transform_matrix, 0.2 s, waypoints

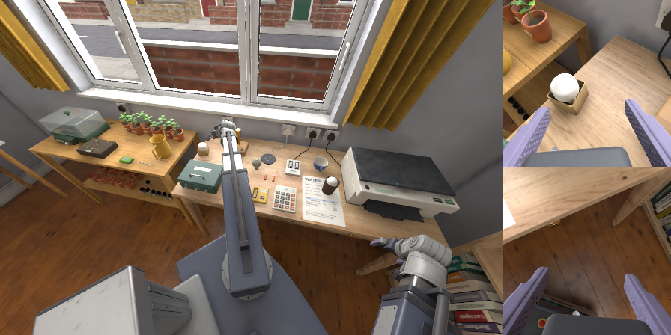R 533 -41 888, 33 9 -94, 26 -97 0, 80. L 241 871 951, -8 73 -67, 100 3 -8, 80. Camera 1 68 1572, 36 57 -74, 85 -53 0
right matrix: 0.908 0.257 0.331 0.533 0.243 -0.966 0.085 -0.041 0.342 0.003 -0.940 0.888; gripper: 0.080
left matrix: 0.043 0.996 -0.077 0.241 0.679 0.028 0.734 0.871 0.733 -0.084 -0.675 0.951; gripper: 0.080

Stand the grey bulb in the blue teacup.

right matrix: 0.908 0.257 0.331 0.533 0.242 -0.966 0.086 -0.041 0.341 0.002 -0.940 0.889
left matrix: 0.132 0.991 -0.019 0.274 0.760 -0.089 0.643 0.820 0.636 -0.100 -0.765 0.929
